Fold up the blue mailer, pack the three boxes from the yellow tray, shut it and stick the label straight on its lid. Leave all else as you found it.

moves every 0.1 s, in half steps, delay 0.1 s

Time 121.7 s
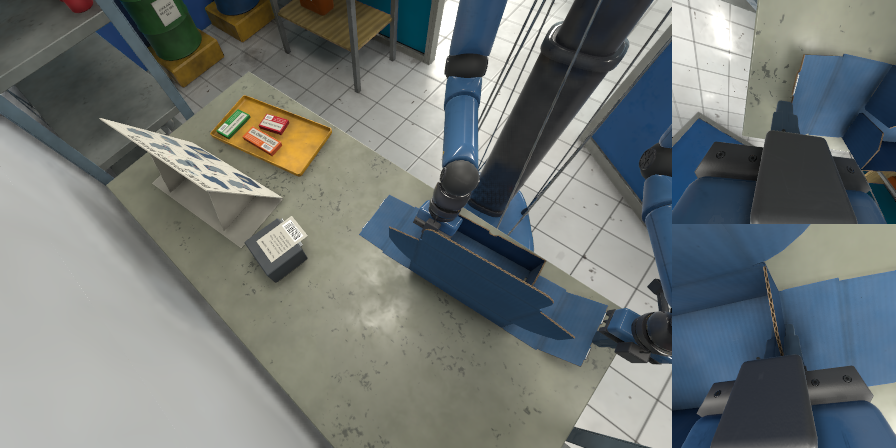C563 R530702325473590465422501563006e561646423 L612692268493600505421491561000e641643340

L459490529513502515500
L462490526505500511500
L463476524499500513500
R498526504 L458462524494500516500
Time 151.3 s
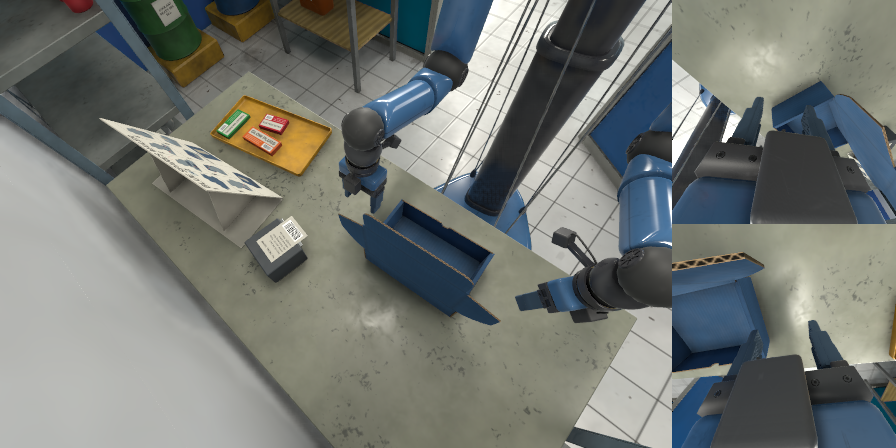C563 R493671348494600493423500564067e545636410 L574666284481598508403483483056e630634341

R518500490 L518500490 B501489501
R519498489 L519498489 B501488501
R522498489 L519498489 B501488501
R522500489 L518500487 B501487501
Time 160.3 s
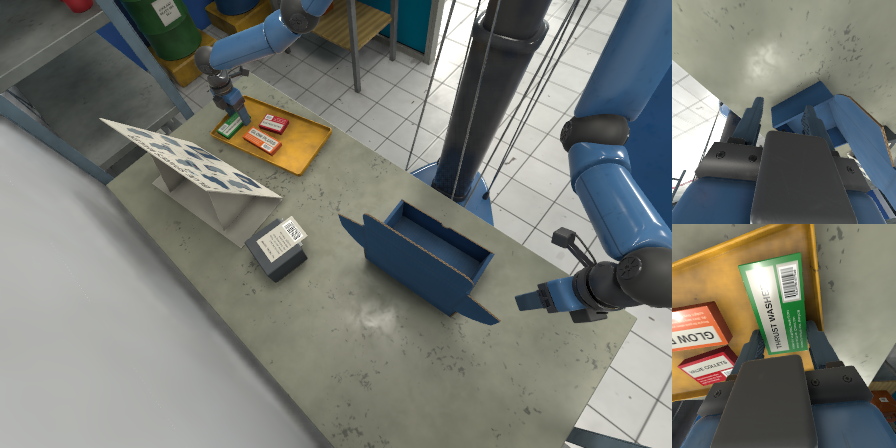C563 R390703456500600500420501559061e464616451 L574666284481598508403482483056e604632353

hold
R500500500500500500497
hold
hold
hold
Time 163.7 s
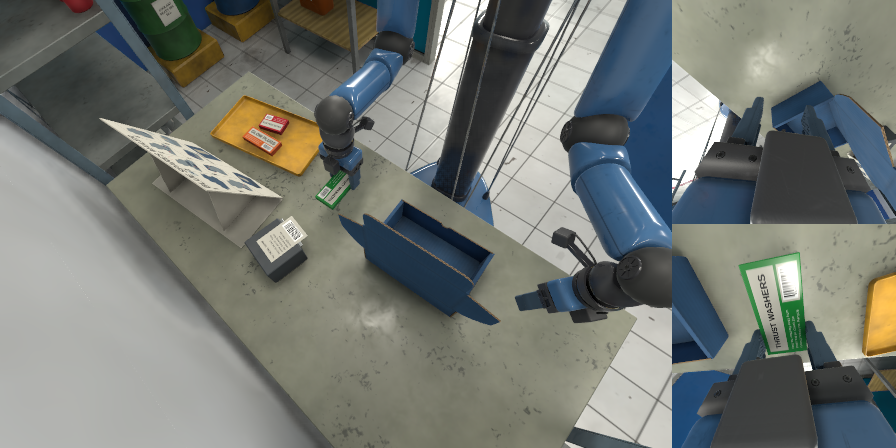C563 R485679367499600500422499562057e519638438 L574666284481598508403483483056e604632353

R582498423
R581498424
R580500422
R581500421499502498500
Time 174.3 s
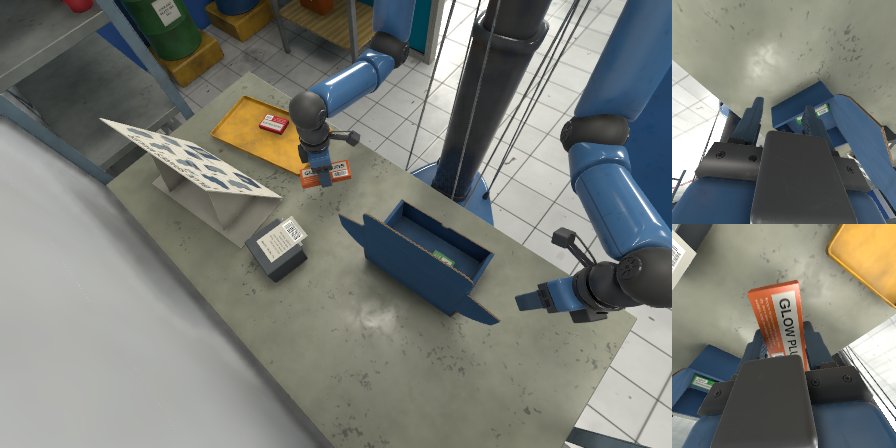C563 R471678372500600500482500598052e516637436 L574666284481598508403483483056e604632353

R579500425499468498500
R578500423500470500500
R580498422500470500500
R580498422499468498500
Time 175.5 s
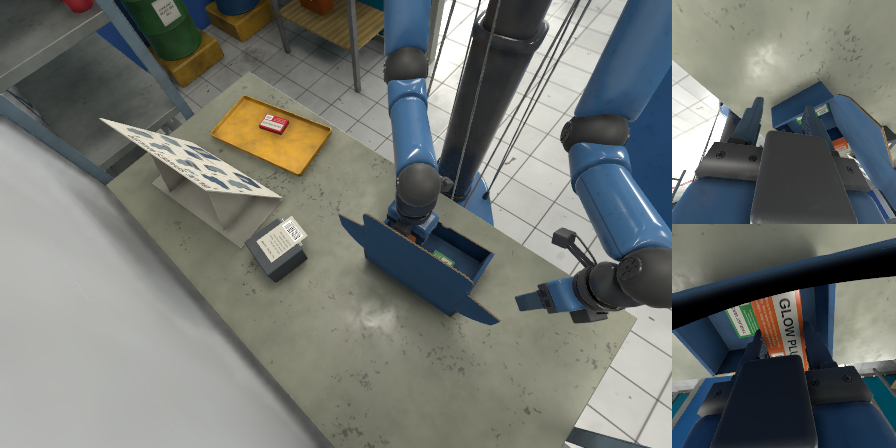C563 R520680325500600500424500564052e522628404 L574666284481598508403482483056e604632353

R500584497
R498578501
R498556501
R500538503
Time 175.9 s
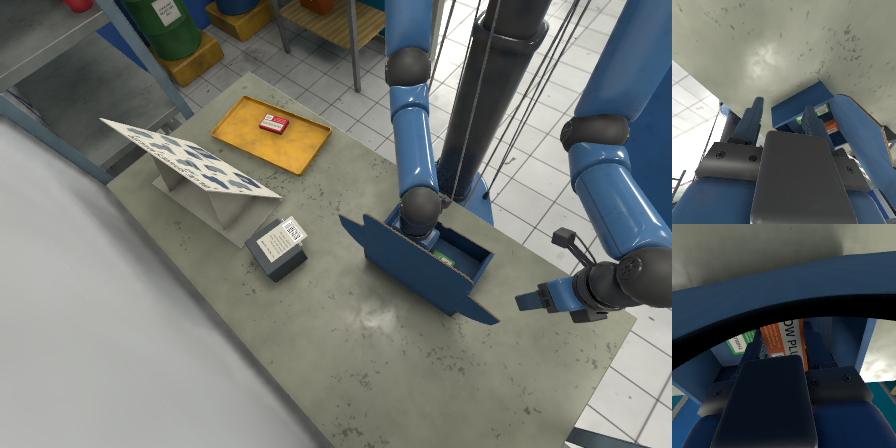C563 R522697323500600500422500563052e523627402 L574666284481598508403482483056e604632353

R500526500498500501504
R500512500
R500502500500500500500
hold
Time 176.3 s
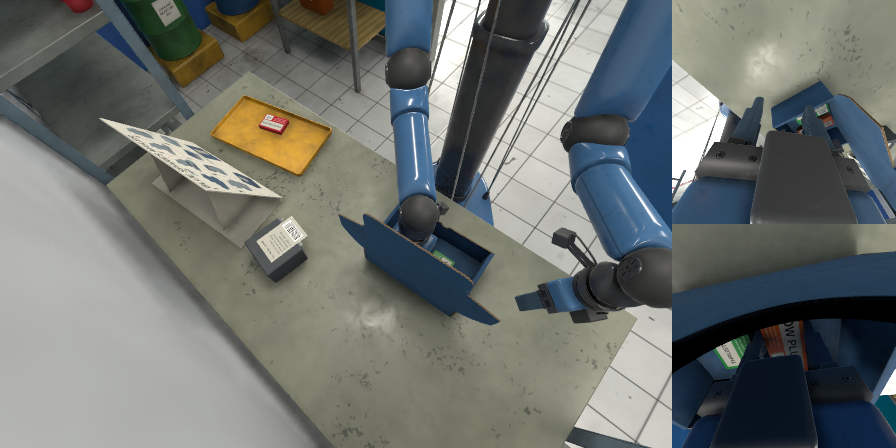C563 R522703323500600500422500563052e523626401 L574666284481598508403482483056e604632353

hold
R500500503
hold
hold
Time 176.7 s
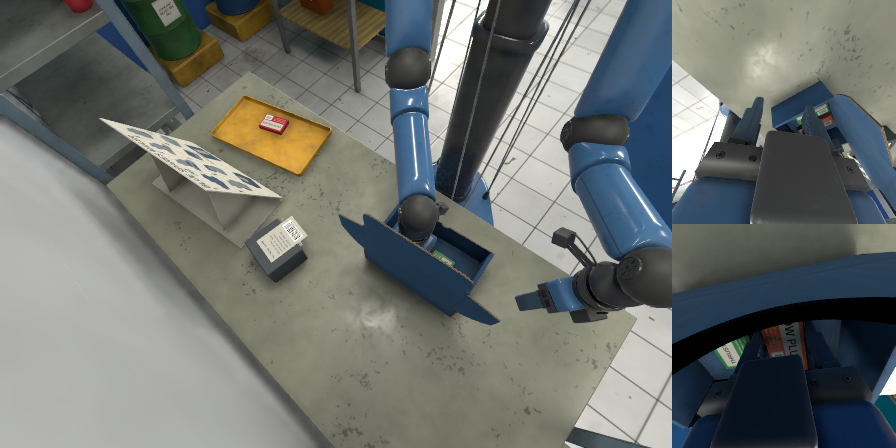C563 R521703324500600500422500563056e523626401 L574666284481598508403482483056e604632353

hold
R500484500
R500466500
R500440500
R500418500
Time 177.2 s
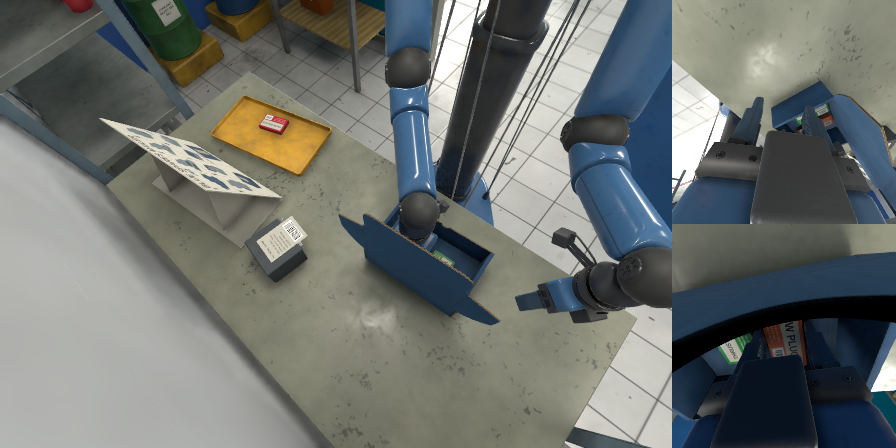C563 R521699323500600500422500563056e523627402 L574666284481598508403482483056e604632353

R498412504
R492422510500504500518
R476448529502510499500
R460476550502516499500
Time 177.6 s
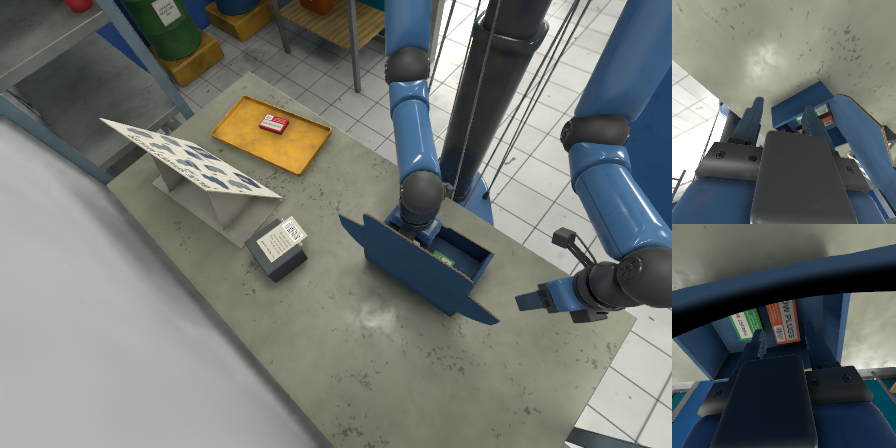C563 R521682324500600499423501564056e523628405 L574666284481598508403482483056e604632353

R445494568500522500500
R435498578501526502500
R431500583501528502500
R432500584500528500500
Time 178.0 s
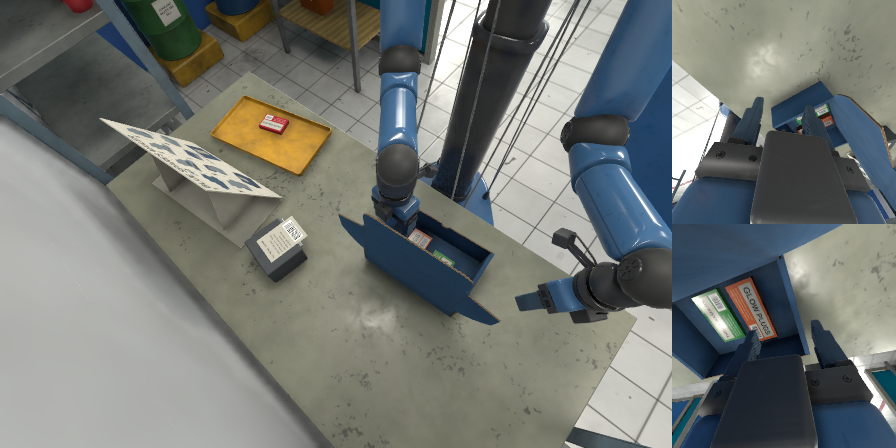C563 R509678338500600499434501575074e520633416 L574666284481598509403482483056e604632353

R433500582502528499500
R433500582503528500500
R433502582501528502500
R433502582501528502500
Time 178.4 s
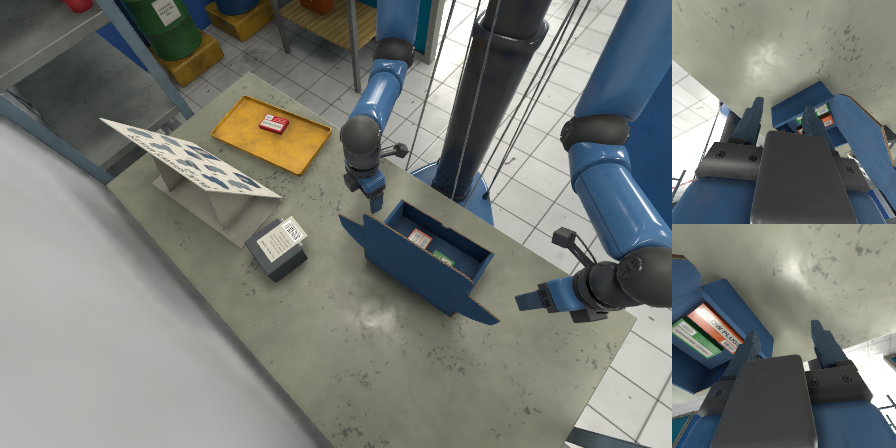C563 R494678356501600499452501588074e518637431 L574666284481598508403482483056e604632353

R433500582501528502500
R433500582501528502500
R433500582500528500500
R431500580500528500500
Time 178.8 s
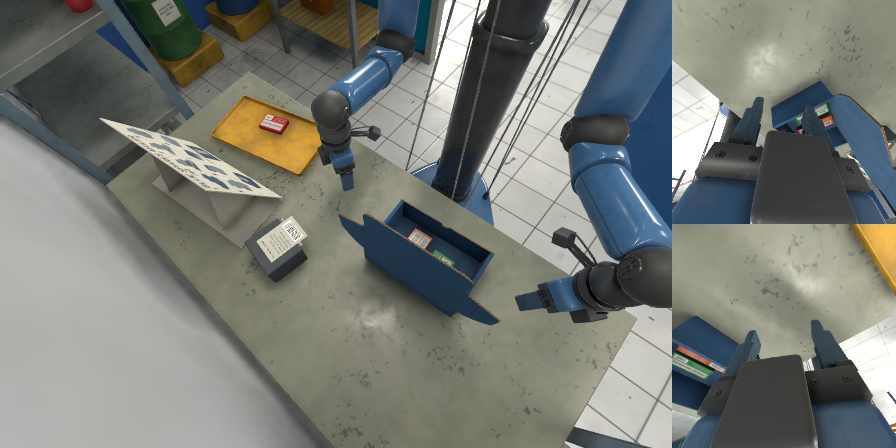C563 R480678374500600499472501596074e520638441 L574666284481598508403482483056e604632353

R430500581501526502500
R430500581501526502500
R431502583503528500500
R433502582503528500500
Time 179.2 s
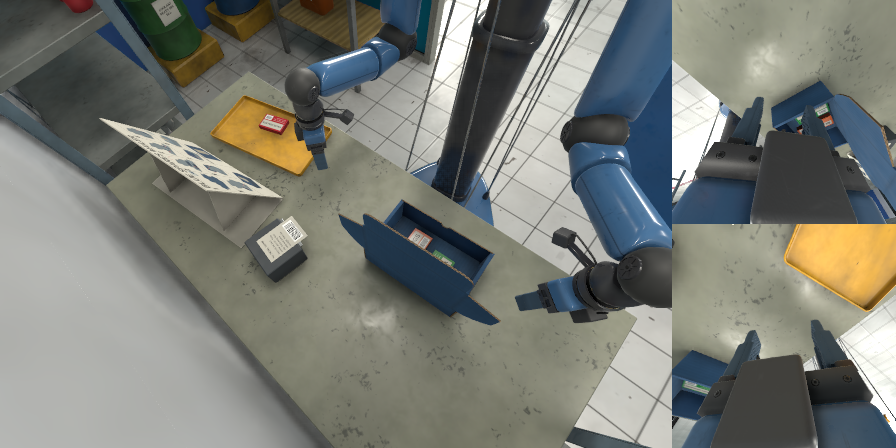C563 R465678392500600499492501600074e522638445 L574666284481598508403482483056e604632353

R430500581501528502500
R430500581501528502500
R430500581501528502500
R430500581501528502500
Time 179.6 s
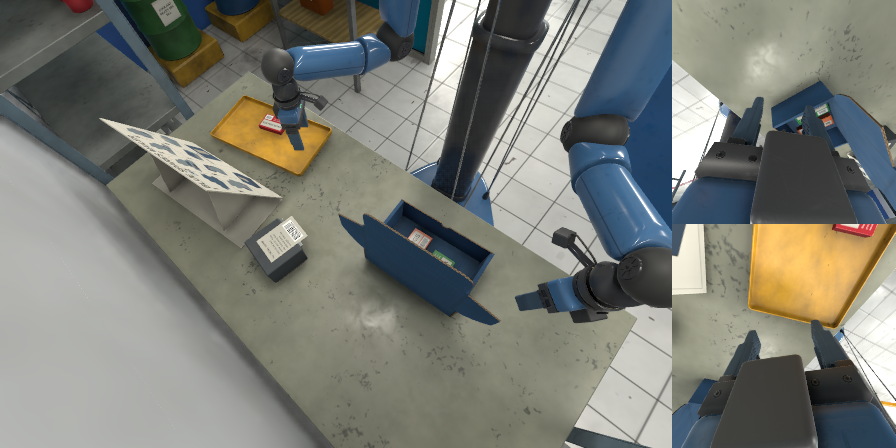C563 R450678410501600499514501599074e519638445 L574666284481598508403482483056e604632353

R428500582501528502500
R428500582503526500500
R430510581503524500500
R435522578501522502500
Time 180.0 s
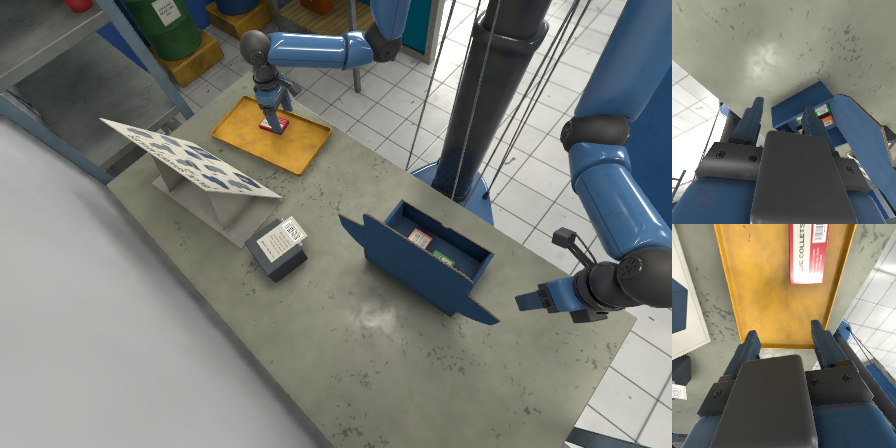C563 R435678428500600499534501594074e511637444 L574666284481598508403482483056e604632353

R444540566501514502500
R455552551
R470542533
R483526517
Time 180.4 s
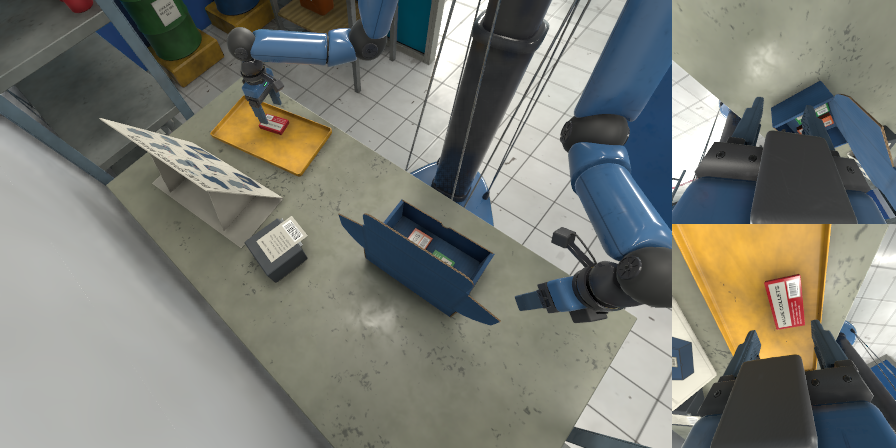C563 R423687443500600499545500590074e502636446 L574666284481598508403482483056e604632353

R492512506
R498502501500500500500
hold
hold
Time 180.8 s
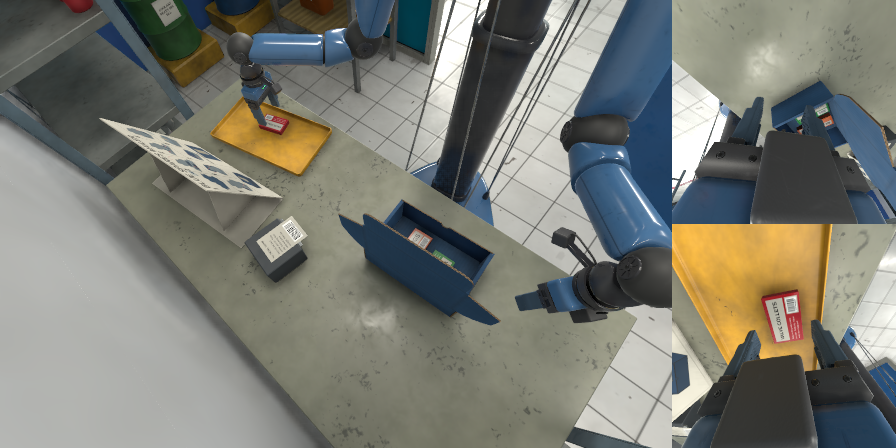C563 R421690445500600500544500590074e501635447 L574666284481598508403482483056e604632353

R500510500
R499522498
R499534498
R500542500
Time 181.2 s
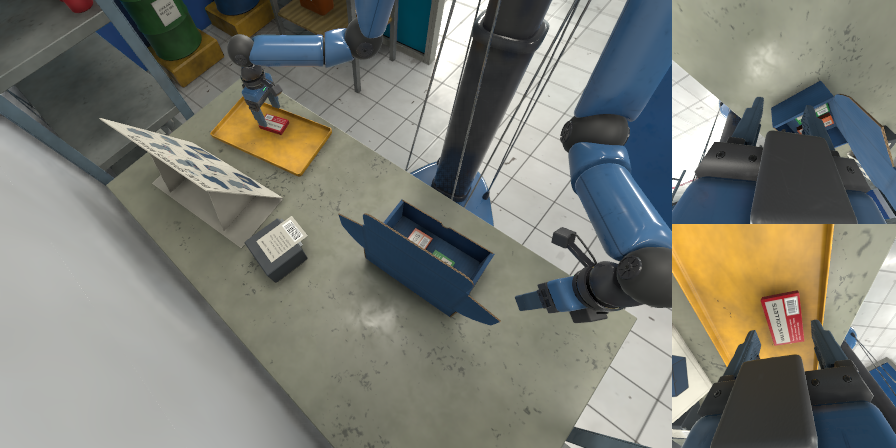C563 R421692445500600500544500590074e501635447 L574666284481598508403482483056e604632353

R500540500
R500532500
R500522500
R500516500
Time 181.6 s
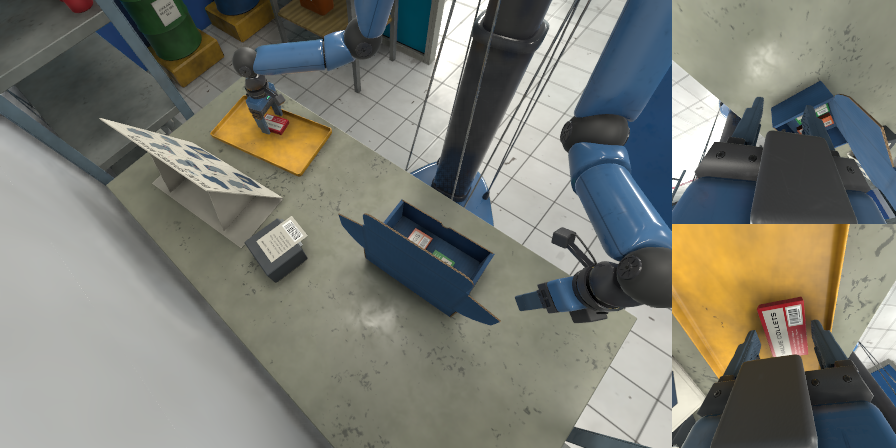C563 R421701445500600500544500590074e500635447 L574666284481598508403482483056e604632353

R500508500
R500502500
hold
R501500502500500500497
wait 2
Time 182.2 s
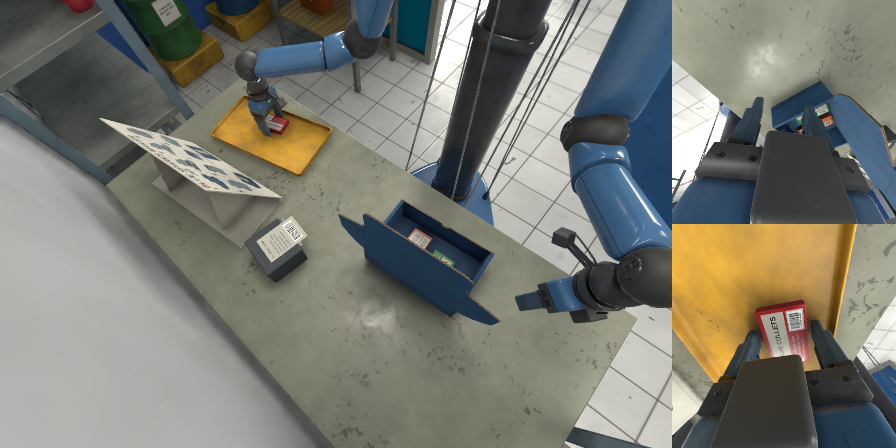C563 R421703445500600500544500590074e500635447 L574666284481598508403482483056e604632353

hold
R500500500500500500497
hold
R500498500500500500497
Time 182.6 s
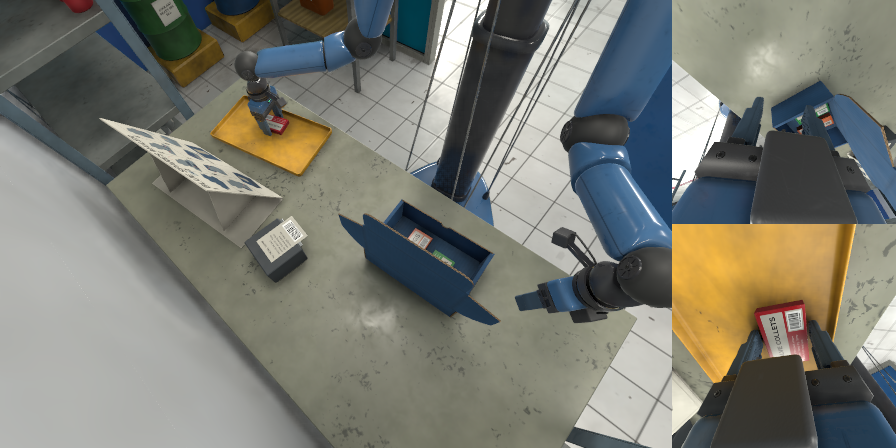C563 R421703445500600500544500590068e500635447 L574666284481598508403482483056e604632353

hold
R500500500500500500497
R500500500
R500500500500500500497
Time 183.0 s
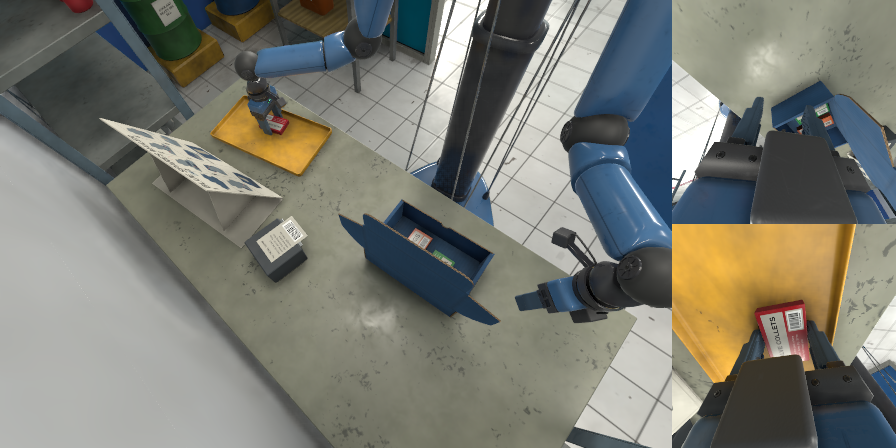C563 R421703445500600500544500590062e500635447 L574666284481598508403482483056e604632353

hold
R500498500500500500497
hold
R500500500500500500497
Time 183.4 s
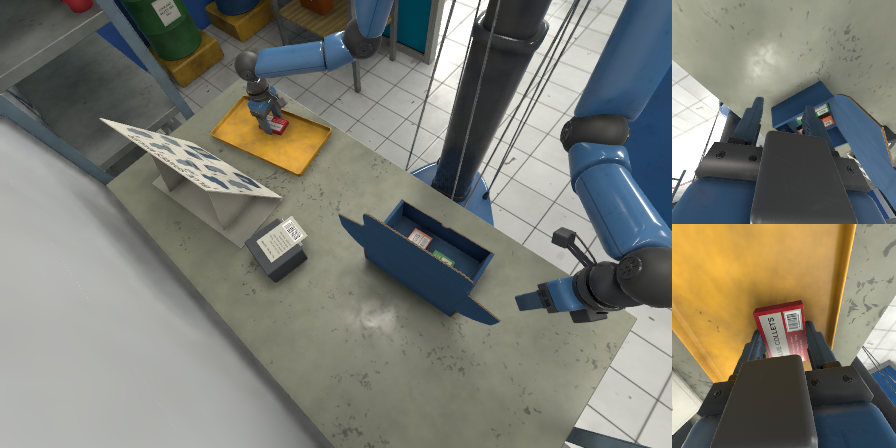C563 R421703445500600500544500590057e500635447 L574666284481598508403482483056e604632353

hold
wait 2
R500482500
R500462500
R500436500
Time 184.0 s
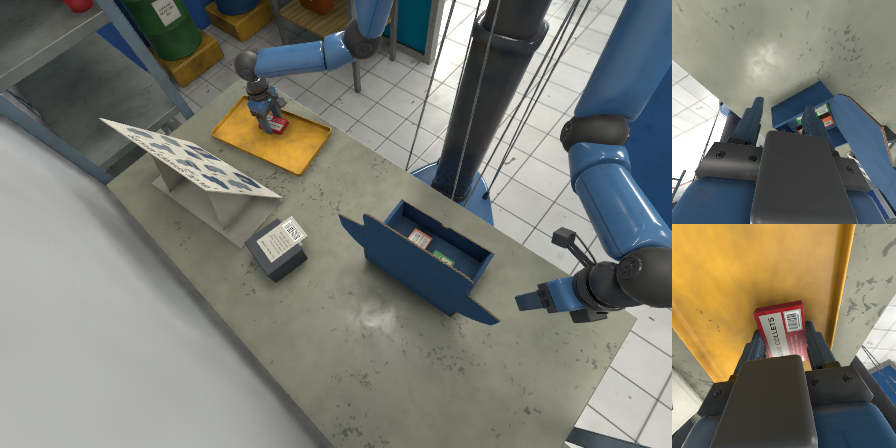C563 R421702445500600500544500590056e500635447 L574666284481598508403482483056e604632353

R505414497500498500500
R519408479500492500500
R536420458502486499500
R553450436502480499500
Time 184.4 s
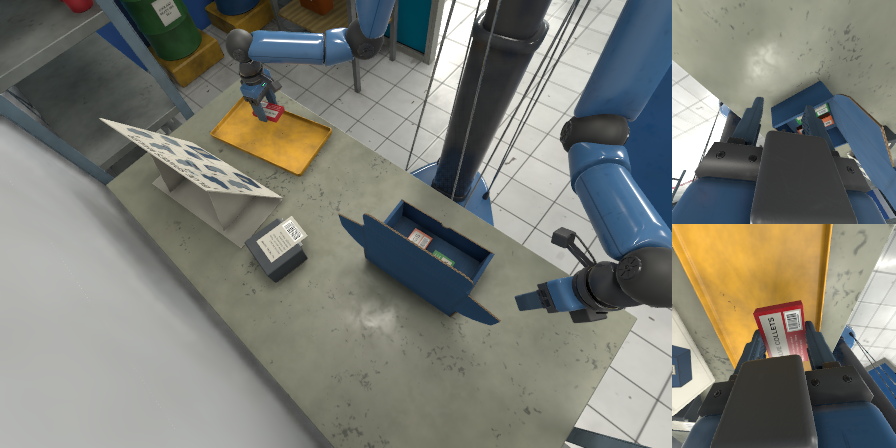C563 R422685443500600500542500591056e502636446 L574666284481598508403482483056e604632353

R564480421500476500500
R571496416499474498500
R571500416499472498500
R569502415499472498500
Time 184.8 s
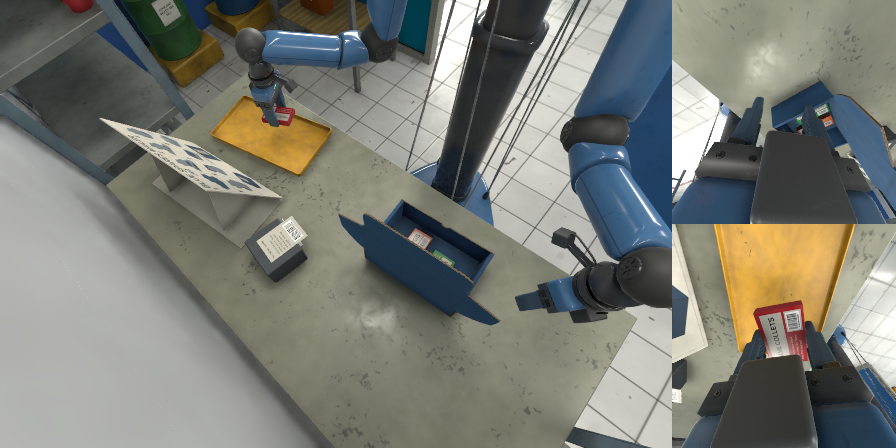C563 R435678427500600500526500597056e511637444 L574666284481598508403483483056e604632353

R569502415499474498500
R572502415500474500500
R571500416500474500500
R569500415497472500500
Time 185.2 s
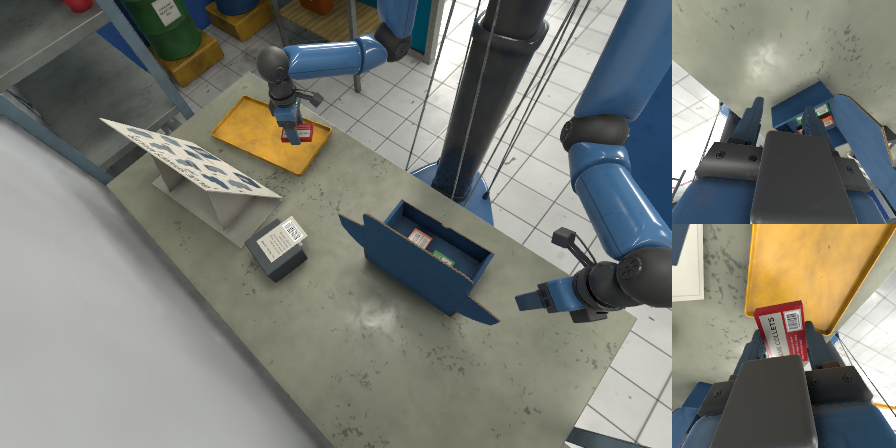C563 R451678409500600501506499600056e519638445 L574666284481598508403483483056e604632353

R571500413497472500500
R572502415499474498500
R569502415499474498500
R569500415499472498500
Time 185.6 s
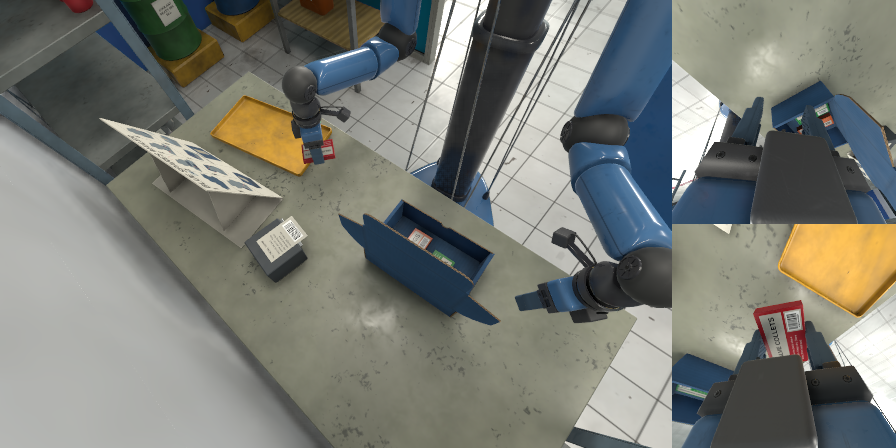C563 R466678390499600501485499599056e521638445 L574666284481598508403482483056e604632353

R571500413499472498500
R571500413499474498500
R569500415499474498500
R569500415499472498500
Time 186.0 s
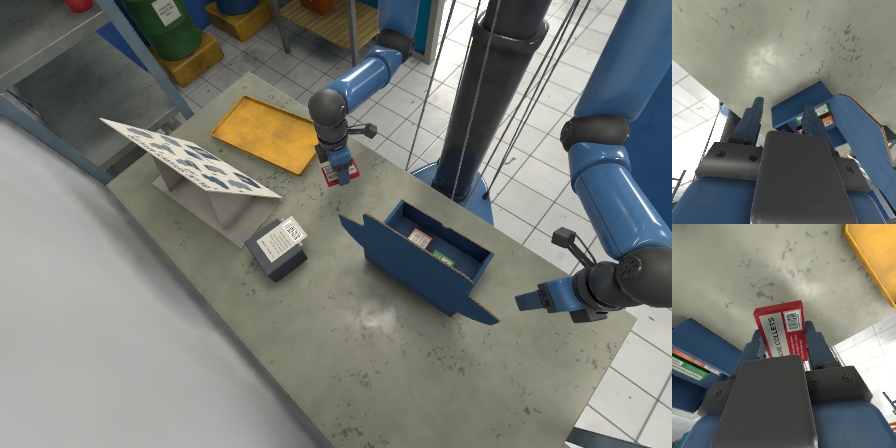C563 R481678372500600501466499594056e519638439 L574666284481598508403483483056e604632353

R571502413499472498500
R571500413497474500500
R571500413497474500500
R571500413500472500500
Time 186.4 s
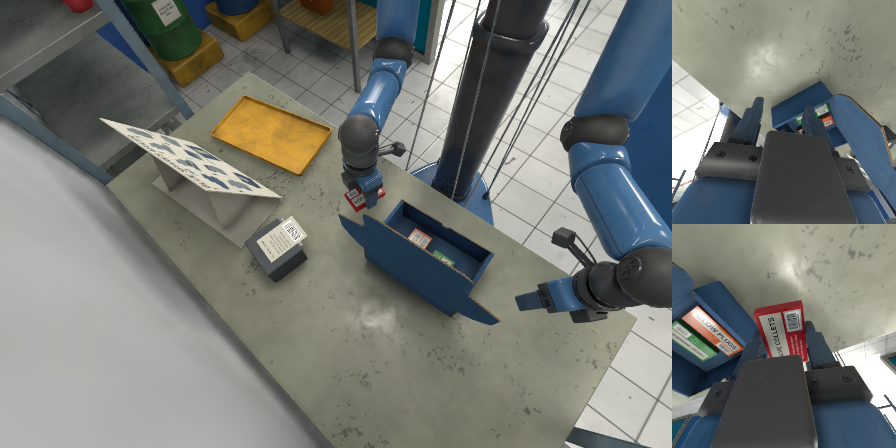C563 R497678353500600500447500585056e518636428 L574666284481598508403483483056e604632353

R571500413500472500500
R571498416499474498500
R567500418499474498500
R556508434499478498500
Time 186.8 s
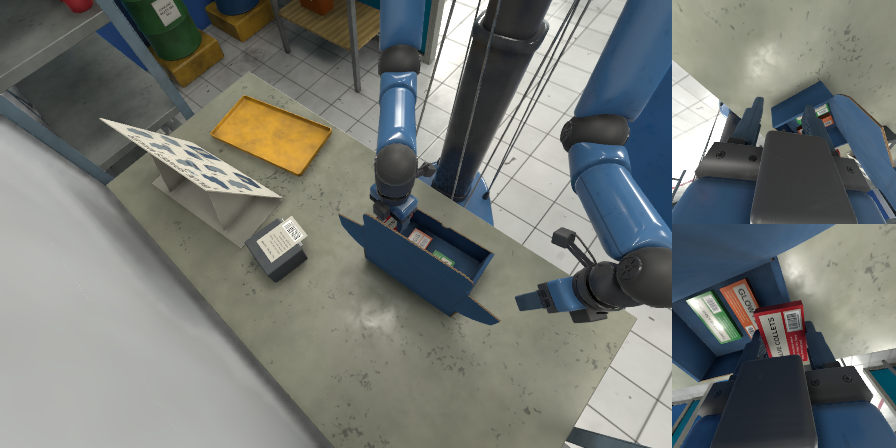C563 R512678335499600500431499572056e520632413 L574666284481598508403483483056e604632353

R540520452499486498500
R522548475499492498500
R507570493
R500568500
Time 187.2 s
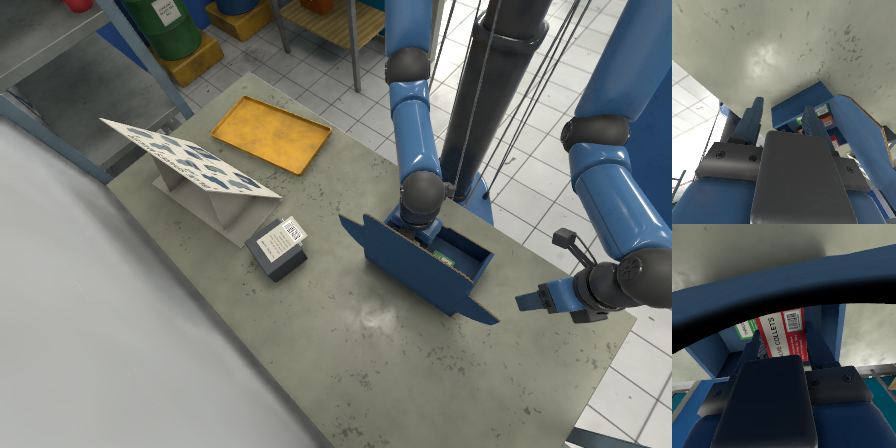C563 R521684324500600501423500563056e523627403 L574666284481598508403482483056e604632353

R498554501
R500540500498500501500
R500528500498500501504
R500514500
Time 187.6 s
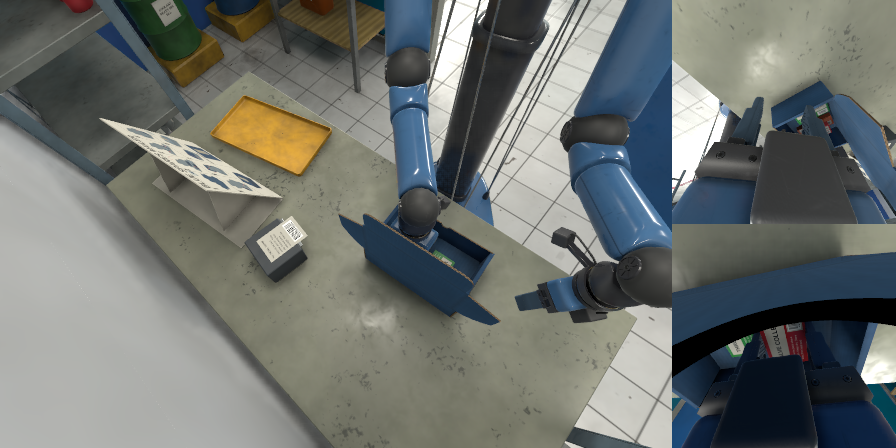C563 R521697324500600500422500563056e523627402 L574666284481598508403482483056e604632353

hold
hold
hold
hold
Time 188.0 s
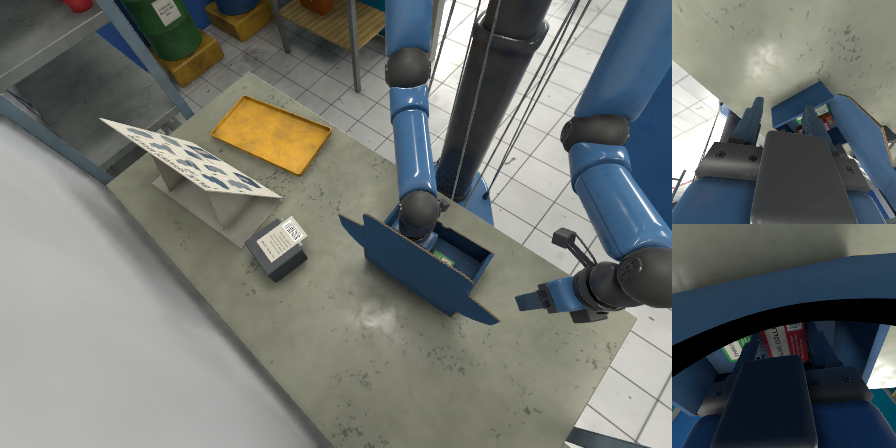C563 R521699323500600500422500563060e523627402 L574666284481598508403482483056e604632353

hold
R501500502500500500505 L495500493503492500500
L489498484508484501500
R500508500 L477498467518466505500
R500518500 L466498451526450506500
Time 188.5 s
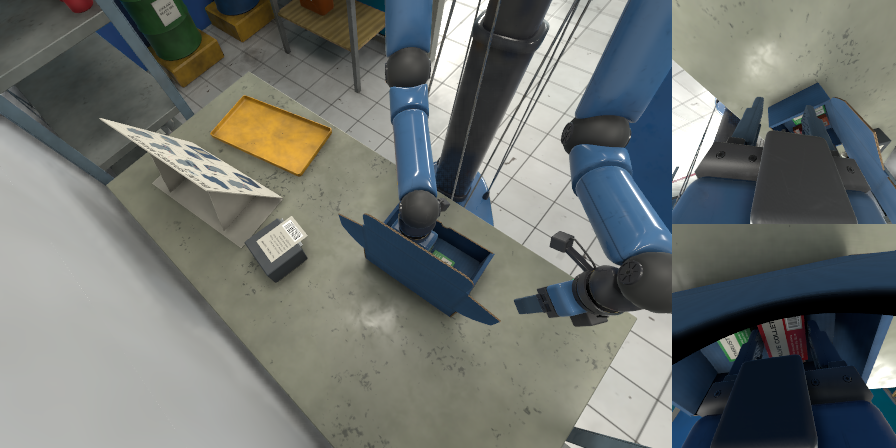C563 R521699324500600500422500563065e523627403 L573666282480597510404483476056e604631351

R499522498 L457498439533438506500
R499524498 L453498433536432506500
R500520500 L452498431535430507500
R501514502 L450496435533434509500
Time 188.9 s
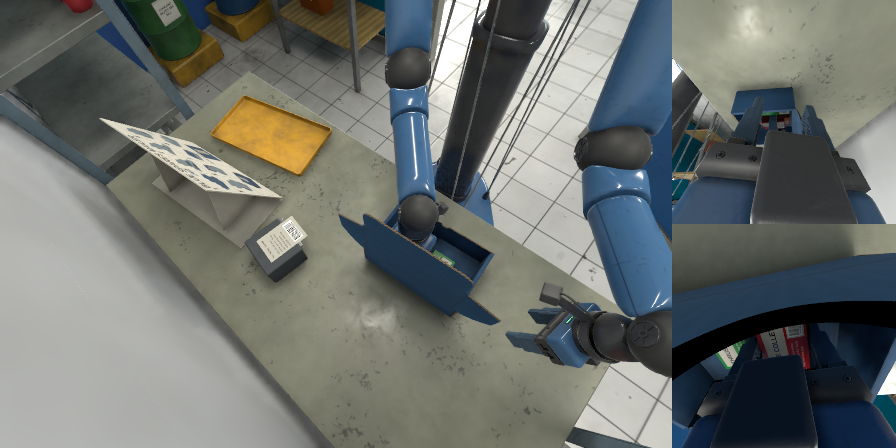C563 R521704323500600500422500563065e523626401 L564666269468592522425490434056e601621334

R501514502 L447498452530454515500
L441502468524476524500
L441508493515490521500
L443510513508496514500
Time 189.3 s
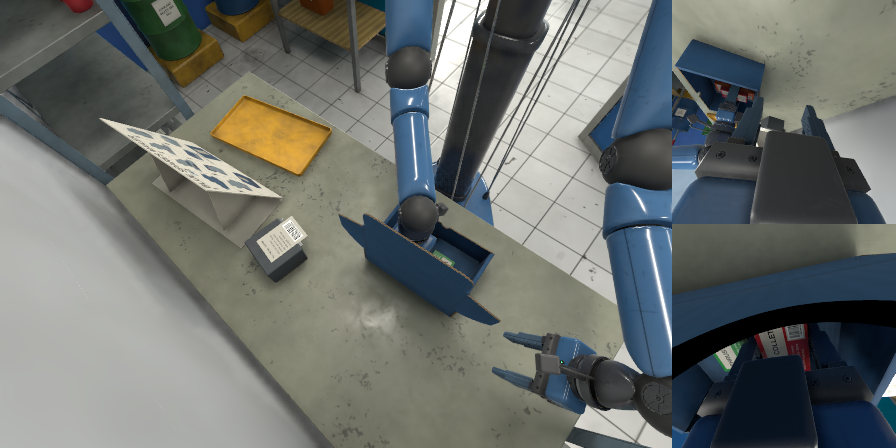C563 R521704323500600500422500563065e523625400 L552666259450581529453502412056e598608320

L454512525503500508500
L467510526
L489506522500502503500
L512502524502504506500
